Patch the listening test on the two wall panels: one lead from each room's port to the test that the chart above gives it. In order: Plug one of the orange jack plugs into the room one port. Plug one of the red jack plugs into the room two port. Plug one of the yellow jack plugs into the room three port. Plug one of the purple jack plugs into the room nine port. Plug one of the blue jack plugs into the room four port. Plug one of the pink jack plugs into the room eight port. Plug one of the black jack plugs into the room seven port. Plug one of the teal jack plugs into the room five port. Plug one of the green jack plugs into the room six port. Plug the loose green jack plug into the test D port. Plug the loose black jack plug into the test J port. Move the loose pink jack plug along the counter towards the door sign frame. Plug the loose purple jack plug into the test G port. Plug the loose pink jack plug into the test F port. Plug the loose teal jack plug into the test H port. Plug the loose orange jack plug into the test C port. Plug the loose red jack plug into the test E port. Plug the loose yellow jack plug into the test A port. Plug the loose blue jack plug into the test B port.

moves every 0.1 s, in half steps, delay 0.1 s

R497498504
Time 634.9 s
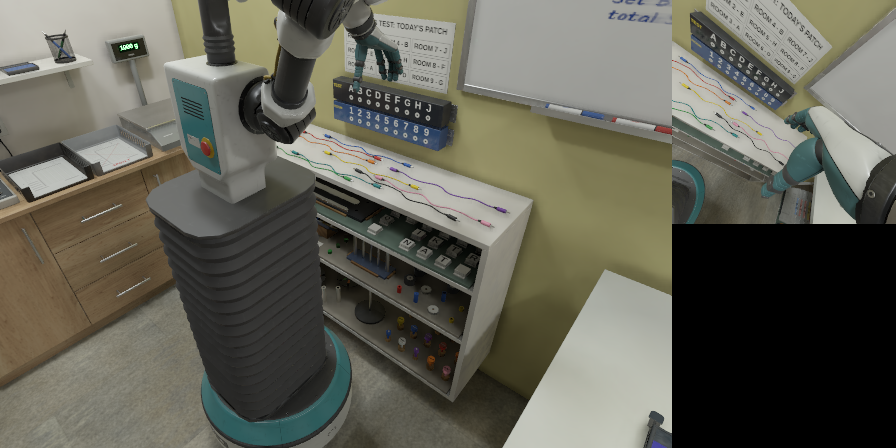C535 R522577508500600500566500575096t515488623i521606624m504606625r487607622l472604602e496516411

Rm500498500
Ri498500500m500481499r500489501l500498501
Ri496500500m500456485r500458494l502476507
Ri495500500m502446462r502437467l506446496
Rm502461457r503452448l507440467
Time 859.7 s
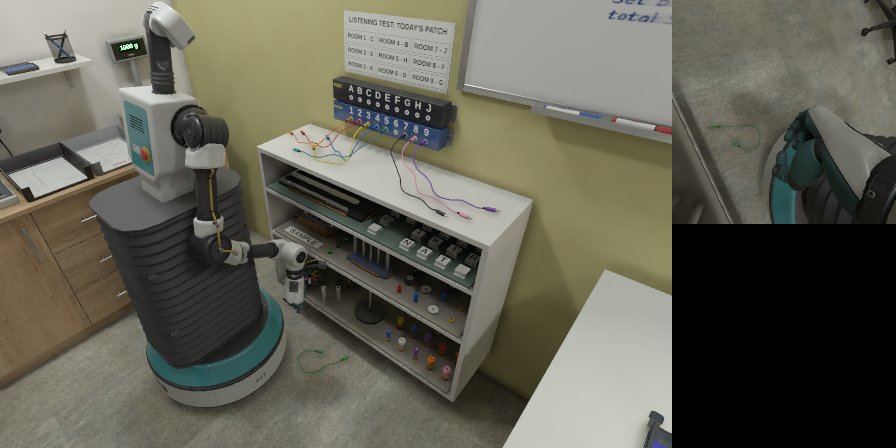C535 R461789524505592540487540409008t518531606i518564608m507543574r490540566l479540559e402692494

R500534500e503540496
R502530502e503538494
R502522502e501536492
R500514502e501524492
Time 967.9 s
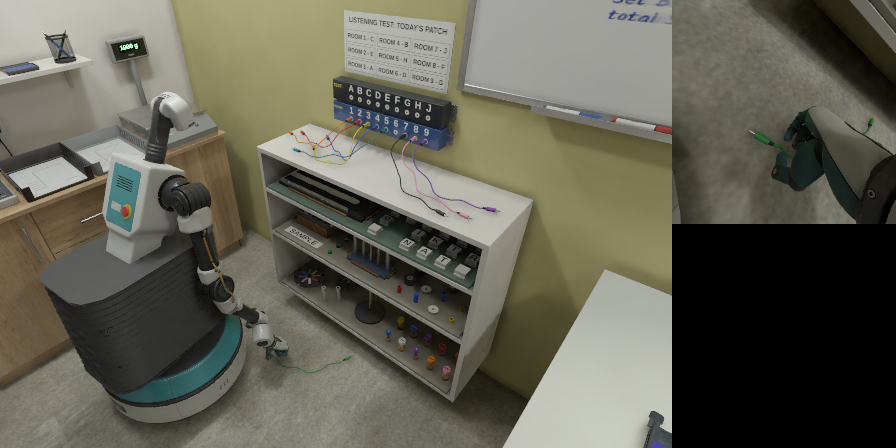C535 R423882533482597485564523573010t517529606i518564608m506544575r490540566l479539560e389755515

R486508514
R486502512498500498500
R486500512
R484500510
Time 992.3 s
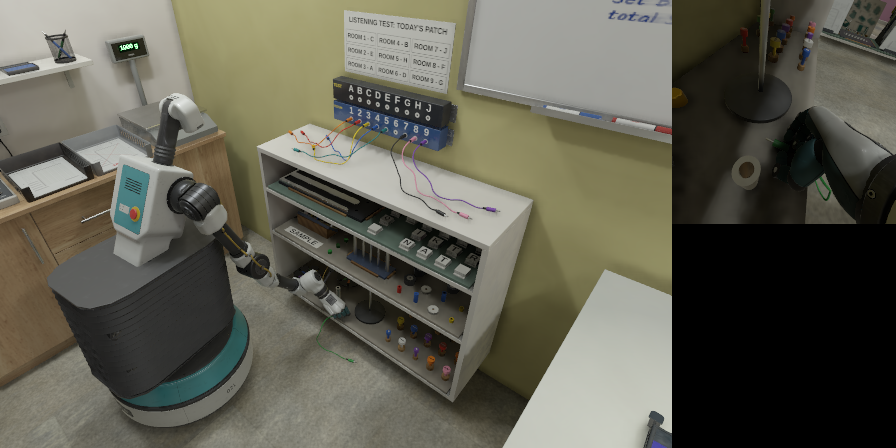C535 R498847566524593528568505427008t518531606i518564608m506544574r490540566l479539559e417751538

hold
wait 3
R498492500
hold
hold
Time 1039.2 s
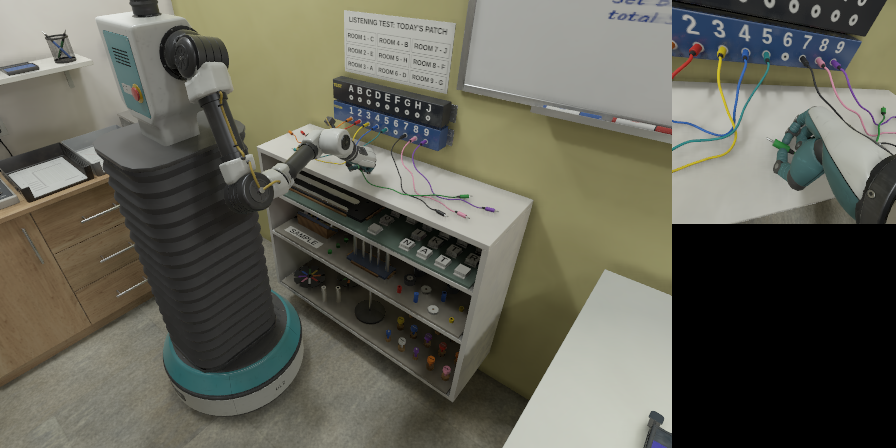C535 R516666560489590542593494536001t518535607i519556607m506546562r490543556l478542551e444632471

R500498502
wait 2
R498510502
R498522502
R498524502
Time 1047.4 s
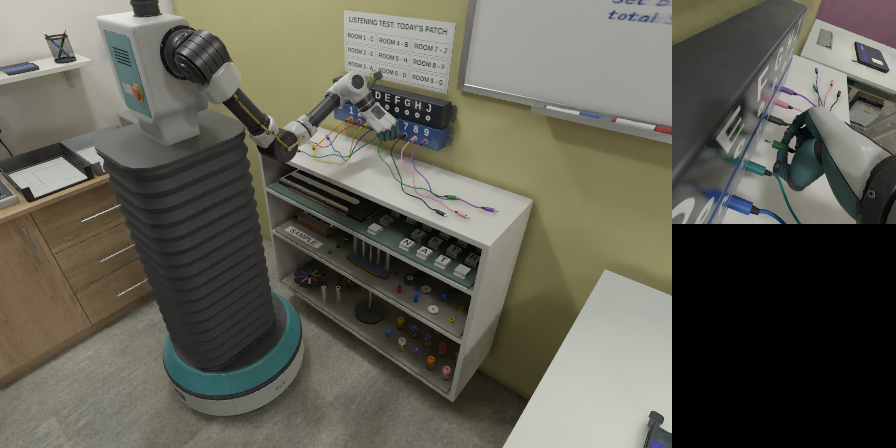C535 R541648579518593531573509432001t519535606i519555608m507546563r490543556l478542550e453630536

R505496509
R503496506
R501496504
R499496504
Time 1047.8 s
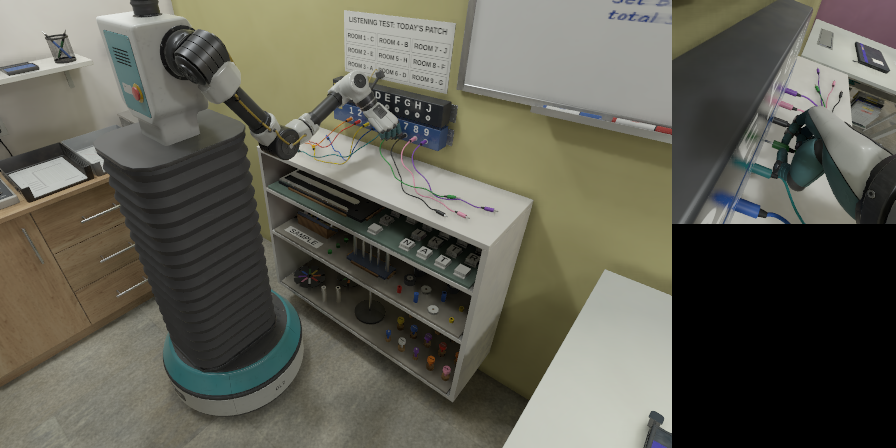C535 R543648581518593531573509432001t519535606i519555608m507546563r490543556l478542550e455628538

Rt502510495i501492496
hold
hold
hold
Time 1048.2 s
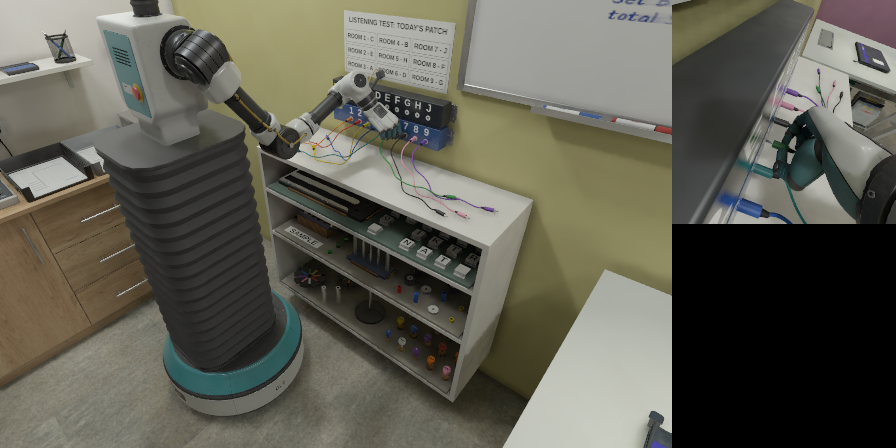C535 R543648581518593531573509432001t519535606i519555608m507546563r490543556l478542550e455628538

hold
R498496500t501511494i502490495
R498494500500498500500
Rt501513493i502489494
hold
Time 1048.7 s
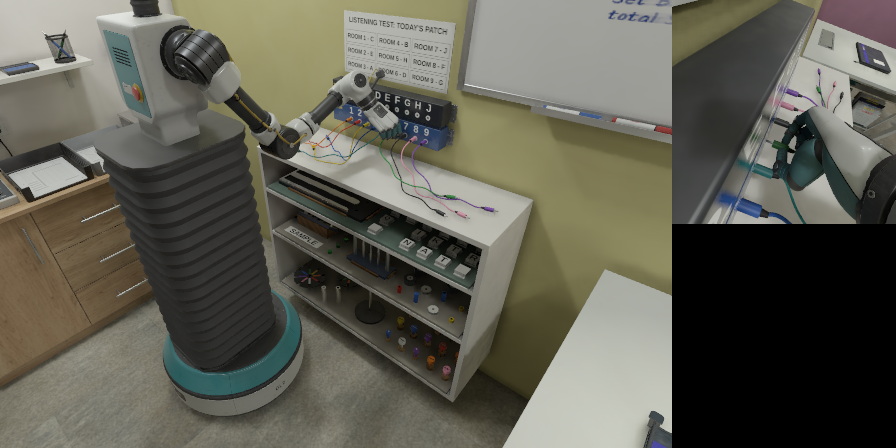C535 R543648581518593532573509432001t519535606i519555608m507546563r490543556l478542550e455628538

hold
Rt502515491i501485490
R499494504t502517489i501483488
R499496504t502517490i502484489
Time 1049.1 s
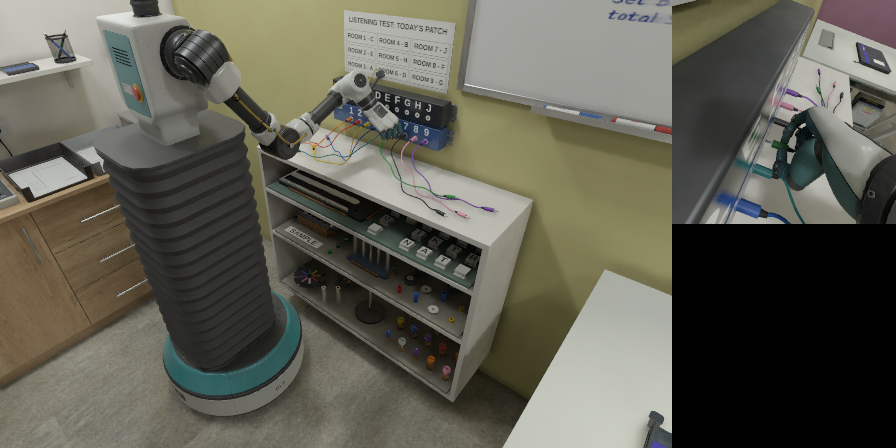C535 R543648581518593532573509432001t519535606i519555609m507546563r490543556l478542550e455628538

R501496504t501513493i502489494m500500499
R503496506t502515491i503487492
R505496509t502517489i503484489
R504496513t502520487i502481486m500499501
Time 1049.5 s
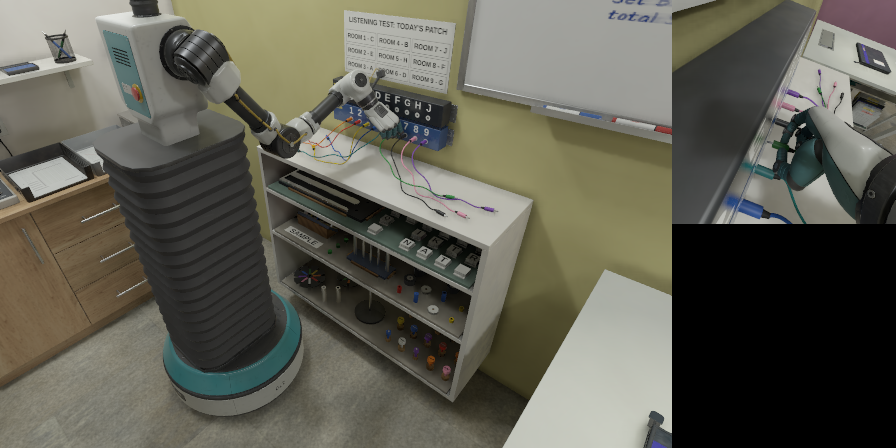C535 R543648582518593531573509432001t519535606i519555609m507546562r490543556l478542550e455628538

R506496513t504522486i505480486
R506498513t504524484i505478484
R506496513t504525483i505478483
R508496515
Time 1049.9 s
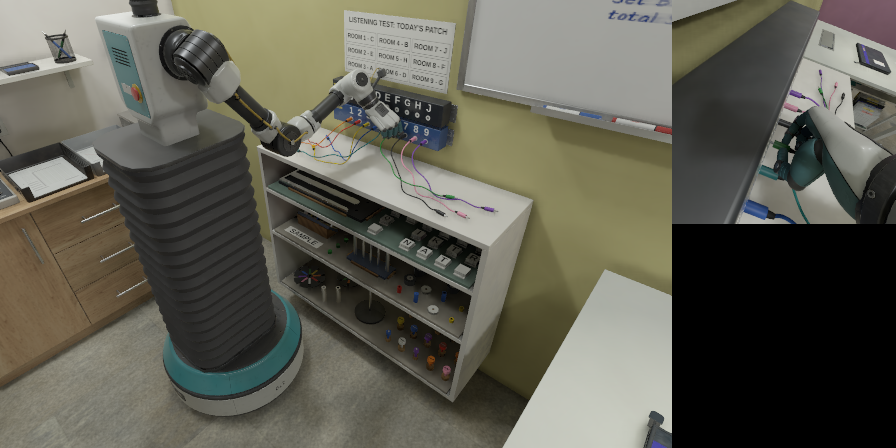C535 R544648583518593531573509432000t518535606i519555609m507545563r490543556l478542550e456627540

R509496519i506477482
R511496520
R509498519t504523484i506476481
R508498517
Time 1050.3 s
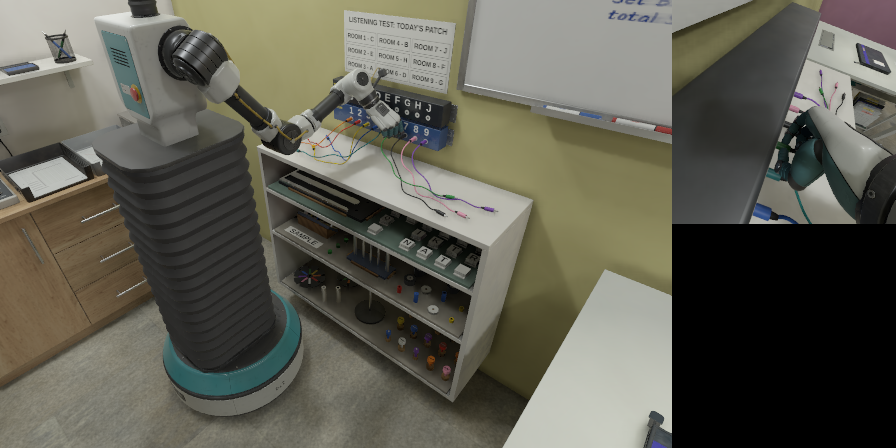C535 R545648584518593531573509432000t517536606i518555609m507545563r490543556l478542550e457626541

hold
hold
R499496508
R495496503t503518488i505481486
R494498501t501507496i502493496
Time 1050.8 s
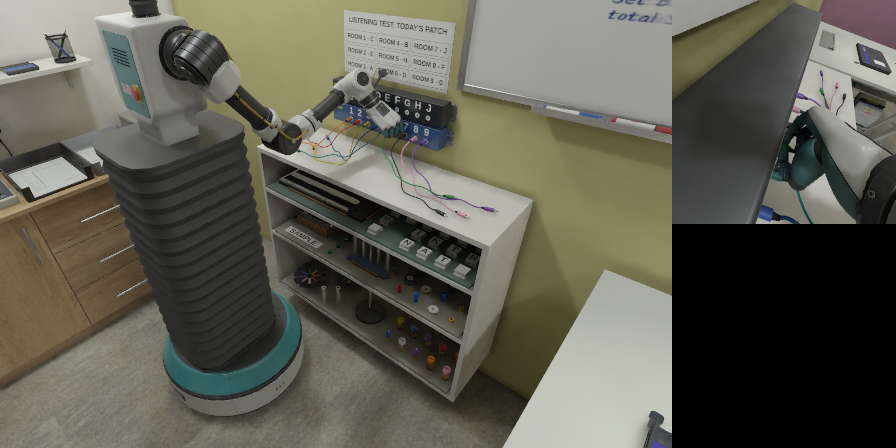C535 R545648584518593531573509432000t517536606i518556609m507545563r490543556l478542550e457626541

Rt500499500i500501500
Rt500497500i500503500
Rt500494502i499504500
Rt500493500i499507498m500499505r500498504l500498504
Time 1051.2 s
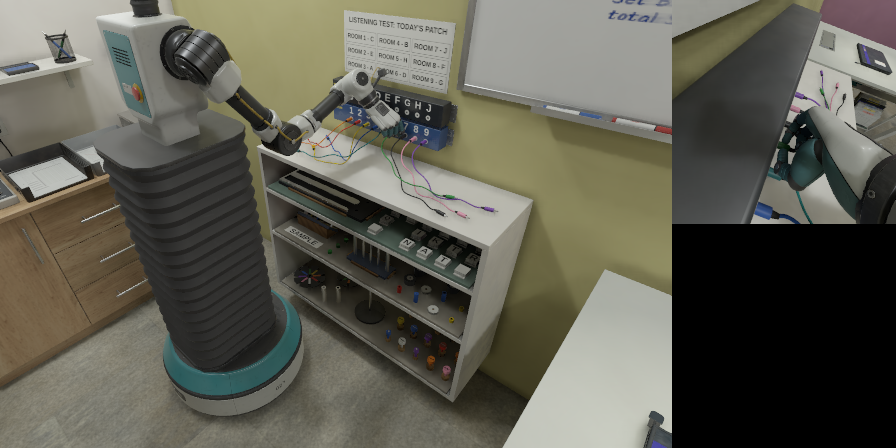C535 R545648584518593532573509432002t518534606i518558609m507545563r490543556l478542550e456626540

Rt500493500m500498507l501497504
Ri499506499m500499507r500498507l500499504
R496498497m500500506r500500504l500500502
R493482491r500500504l500500502
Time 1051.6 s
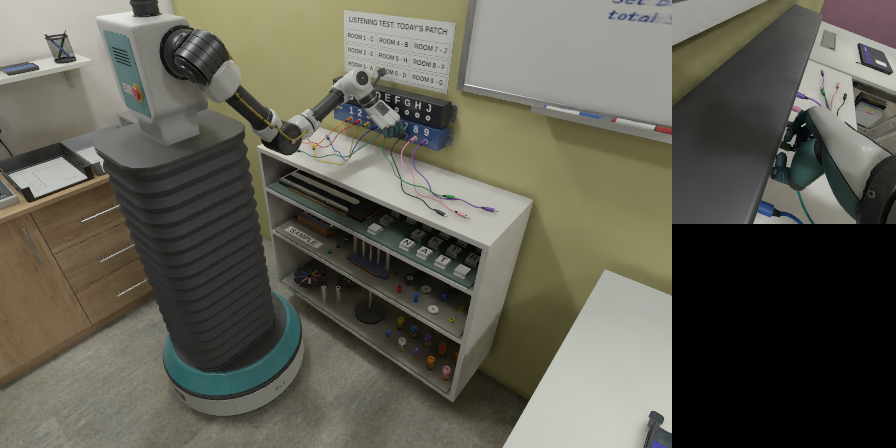C535 R544647585518593532573509433009t518528606i518562606m507543570r490541562l478540555e456626540

R491464481498498500500
R500460460490486497500t500504500i500500501m499500501r500500502l500500502
R512468439483472494500t500502500i500499500r500499502l501499503
R524480427477458491500t500508497i501492497m500500499r500499500l501500501
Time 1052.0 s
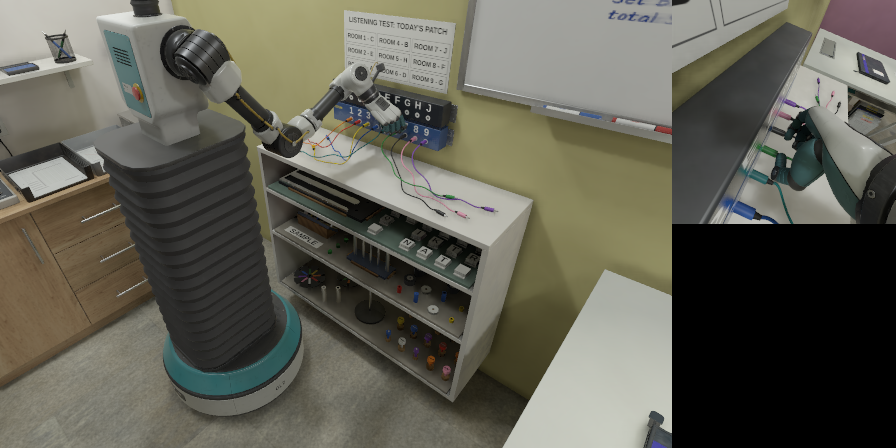C535 R544642578517594529578505438010t518529606i517565608m506543573r490541565l478540557e457627538

R532488426473450490500t500502499i501497499m500501500r500500501l501500501
R534492430469448490500t500508497i501492497m500501498r500500498l500500499
R535494436469448490500t500498502i500503502m500500502r500500501l500500501
R534498442469448490500i499504502m500500502
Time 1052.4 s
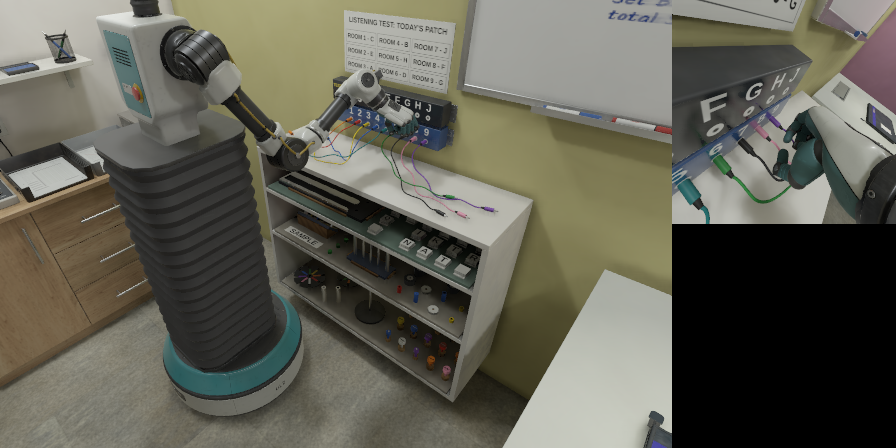C535 R552640562515598514595489471001t518535604i519559605m506544572r490540565l479539558e462630521

R534500446469446490500t500495502
R533504450469446492500
R535506452469448492500
R537512453469448492500
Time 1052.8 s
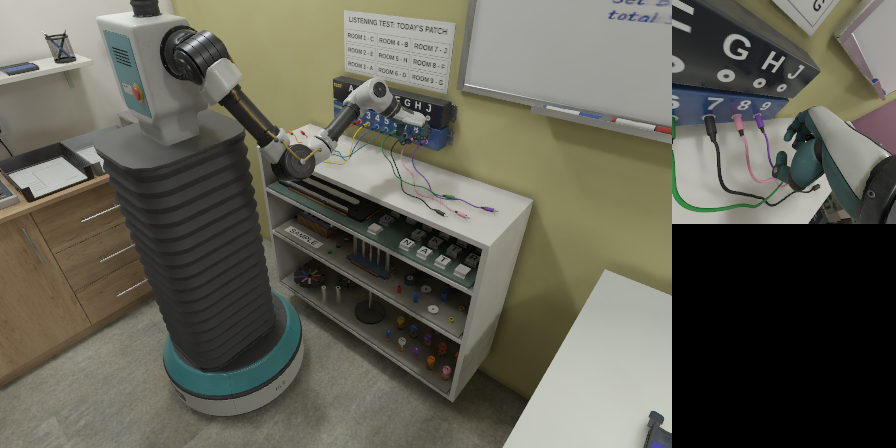C535 R560641550519598498597481514008t518530606i518564608m506544574r490540566l479539559e469628502

R537518455469446494500
R539524455471446492500
R539530455473446492500
R539538453473446490500
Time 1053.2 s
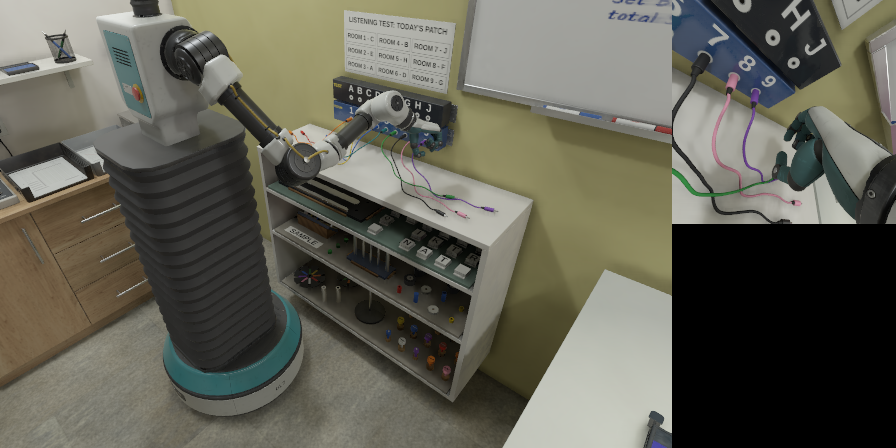C535 R569646540528595485582484555008t518530606i518564608m506544574r490540566l479539559e474622487

R539542451473444488500
R533546450478448485500
R529548450480452483500
R525546453482460481500
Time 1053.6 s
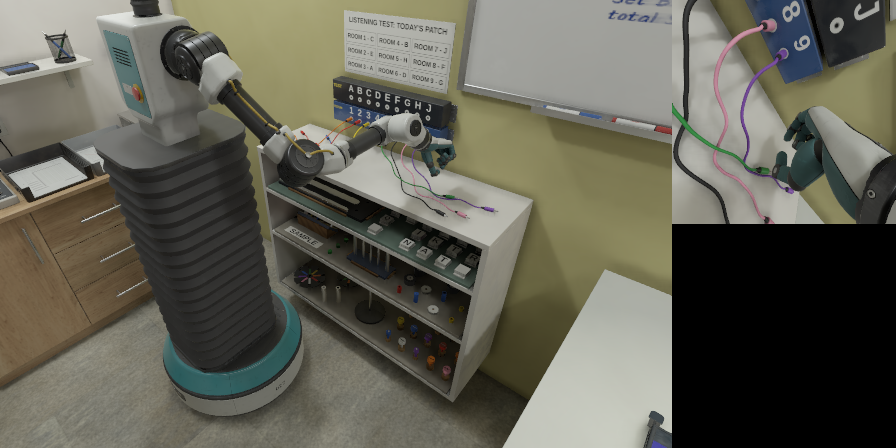C535 R578656529543589482553491585008t518530606i518564608m506544574r490540566l479539559e477616478

R518538460486468482500
R510534471492478487500
R507528481495486491500
R501520492497494495500
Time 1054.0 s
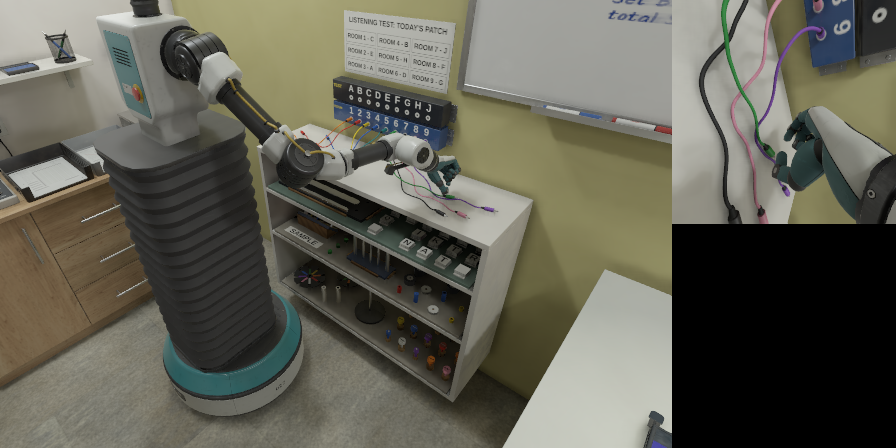C535 R583664521555582486533494594008t518530606i518564608m506544574r490540566l479539559e477614474

R498510500
hold
hold
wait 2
R509506505500504500500
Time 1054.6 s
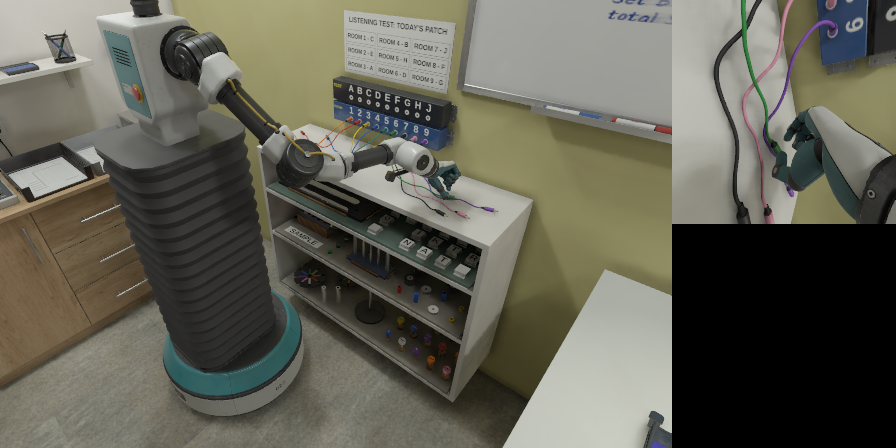C535 R584667520557581485531495595008t518530606i518564608m506544574r490540566l479539559e477615475

R517516508500508498500
R513518508
R503512506
R503504510
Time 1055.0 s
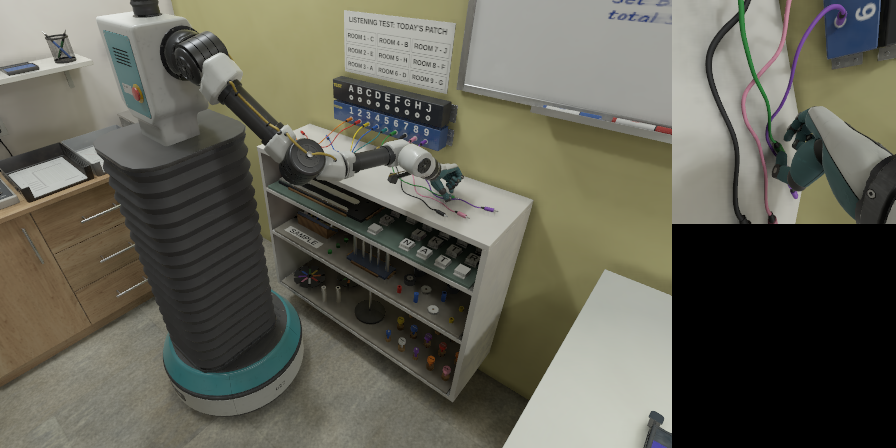C535 R586670521557581484535495594008t518530606i518564608m506544574r490540566l479539559e477617482

R502500516
R505500525
R506500527
R503504519
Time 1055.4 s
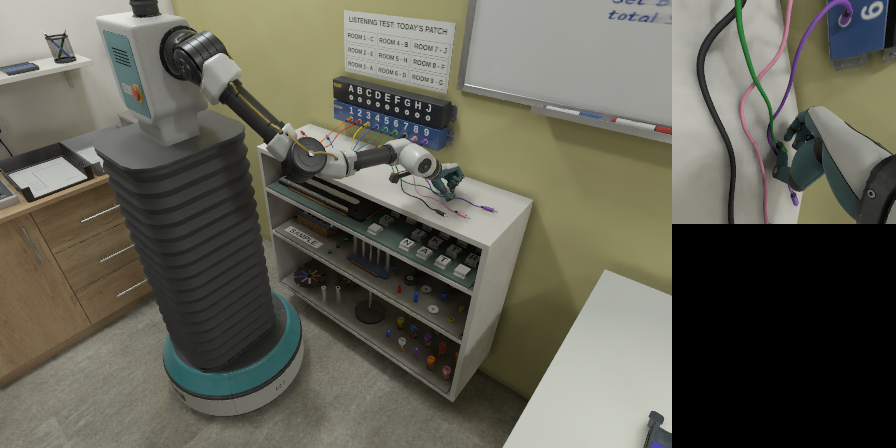C535 R588671524557581484535495594008t517530606i518564608m506544574r490540566l479539559e478618486

R499506506
R496506499
R496506497t502500501
R496506499t503499502
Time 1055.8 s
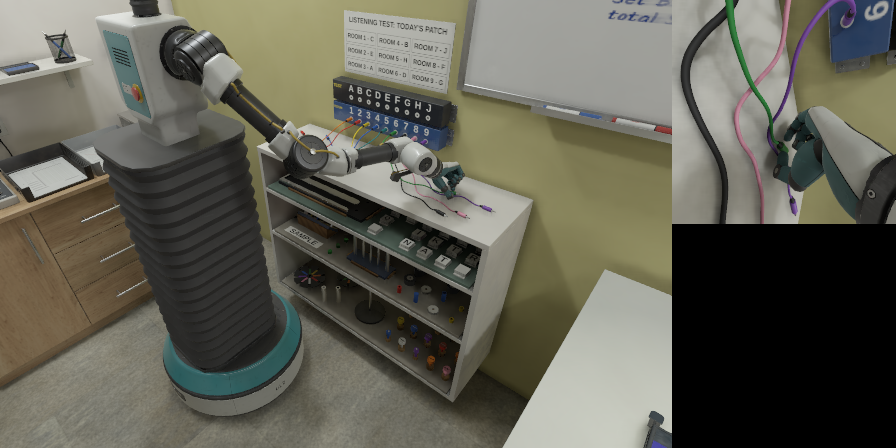C535 R588671526557581484535495594008t516531605i518564608m506544574r490540566l479539559e479618489

R496506499
hold
Rt502504501i501495500
hold
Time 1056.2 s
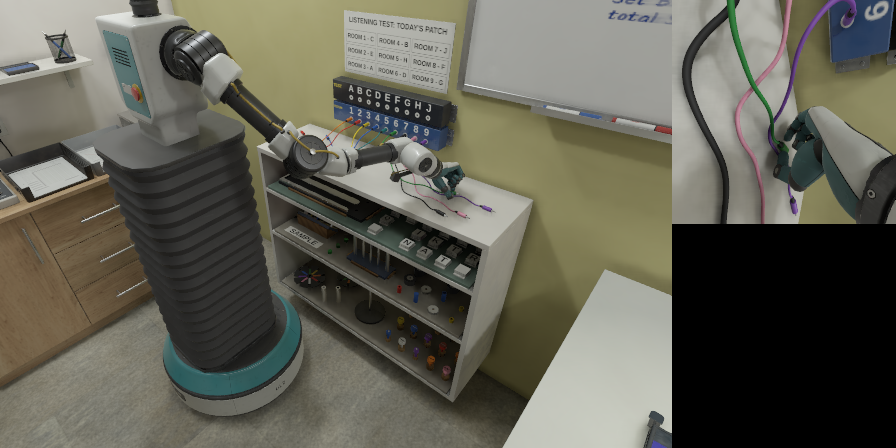C535 R588671526557580484535495594008t516531605i518564608m506544574r490540566l479539559e479618489

Rt502501501i501495500
Rt502498501i500495500
Rt502497501i500495500
Rt502499501i500499499
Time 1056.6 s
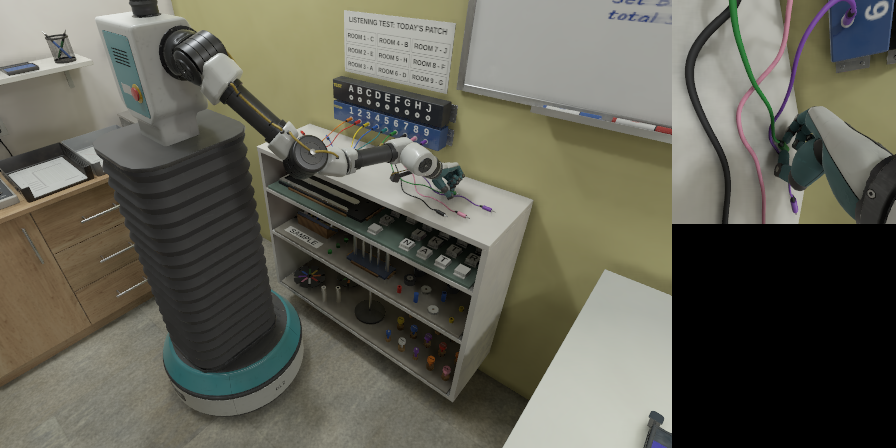C535 R588672526557581484535495594003t516533605i519558608m506544574r490540566l479539559e479618489

Rt503504500i501497498m500500499r500500499l500500499
Rt502508498i501494496m500500497r500500497l500500497
Rt503509497i502492495
Ri502491495m500500497r500500497l501501498
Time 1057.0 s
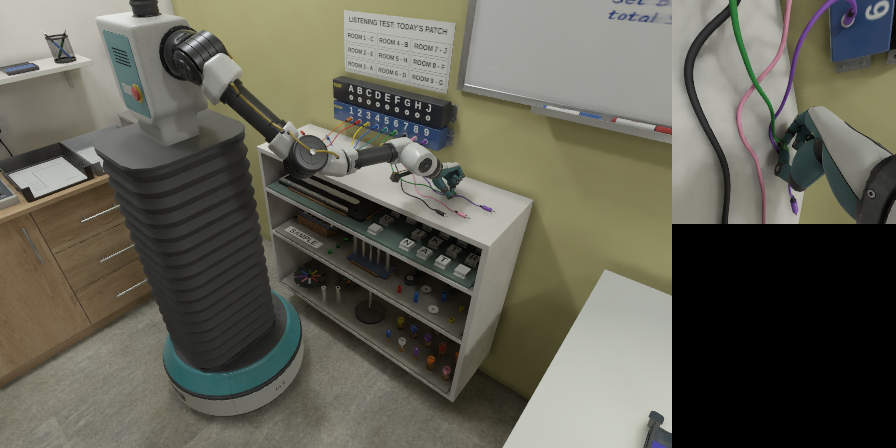C535 R588672526557581484535495594001t516534605i519557608m506544573r490540565l479540558e479618489

Rt503508497m500500497r500500497l501501498
Ri501490495m500500497r500500497l501501498
Rm500500497r500500497l500500498
hold
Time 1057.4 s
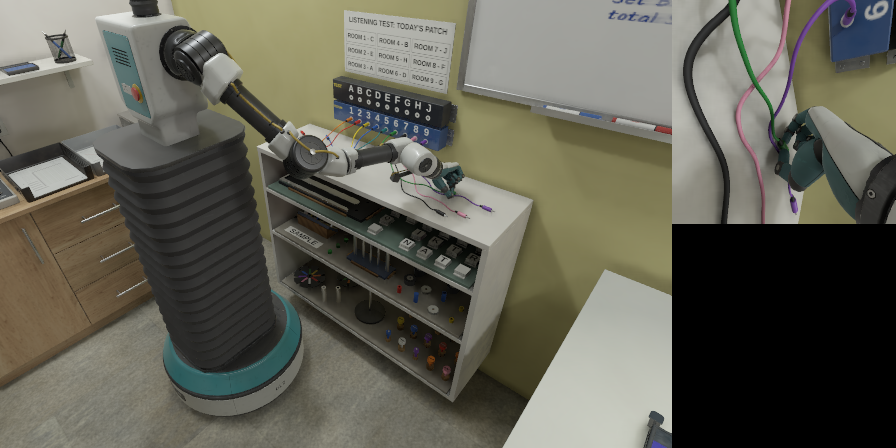C535 R588671526557580484535494594001t516535605i520557608m506544569r490540561l479541555e479618489

Rt502508497m500500497r500501497l500500498
hold
Ri500489494m500500497l500501498
Rr499501498
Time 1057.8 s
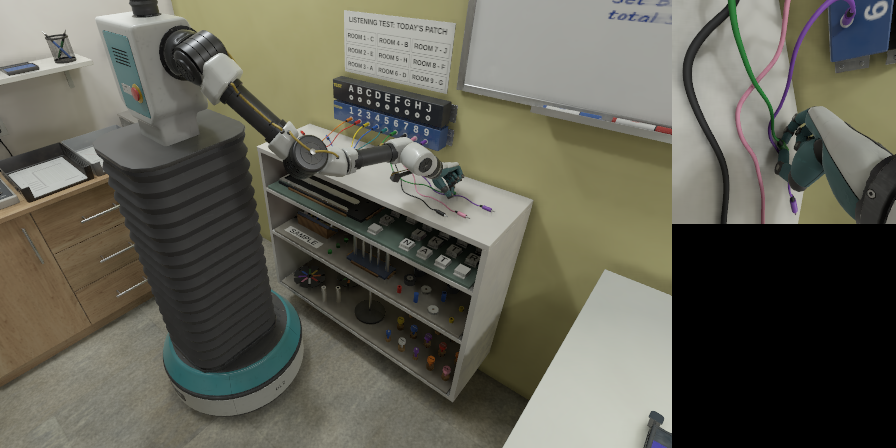C535 R588671526557580484535494594001t516535605i520557608m506544566r490541558l479541553e479618489

hold
Rt503509496m500501499r500501499
hold
R500498502
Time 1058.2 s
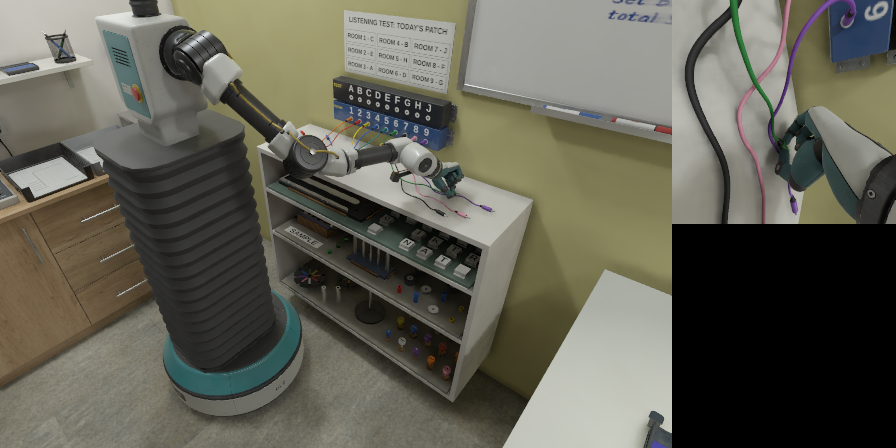C535 R588671526557581484535494594001t516535605i518557609m506544563r490542556l478542551e479618489

hold
hold
hold
hold
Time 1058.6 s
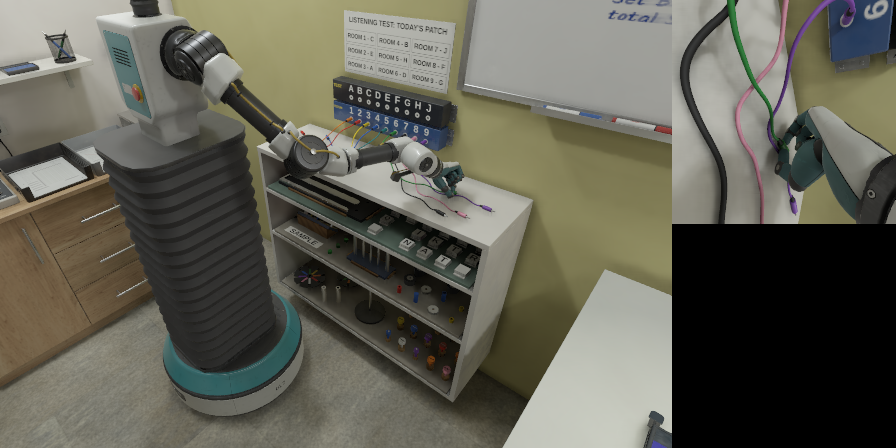C535 R589671526557581484535495594001t516535606i518557609m506545563r490542556l478542551e479618489

R498496502
hold
hold
hold
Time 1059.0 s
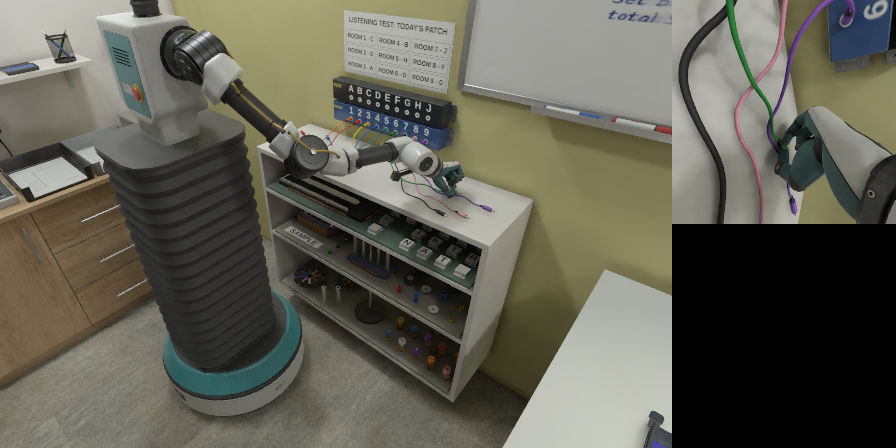C535 R589671526557581484535495594001t516535606i518557609m506545563r490542556l478542551e479618489

hold
R498496502
hold
hold
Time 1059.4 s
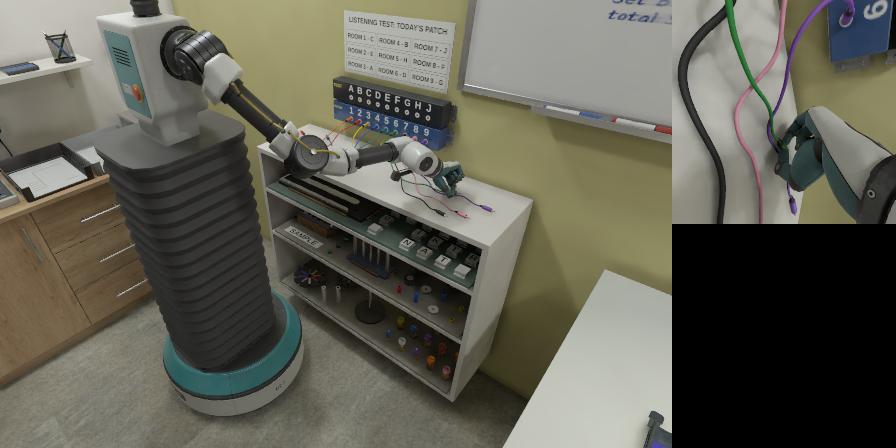C535 R589671526557581484535495594001t516535606i518557609m506545563r490542556l478542551e479618489

hold
Rt502509496r499501500
Rt501505498i501494496m500499503r500500502l500500501
Rt501500500i500501498m500498507r500499506l501498506
Rt501497501i499505499m500501508l501498505
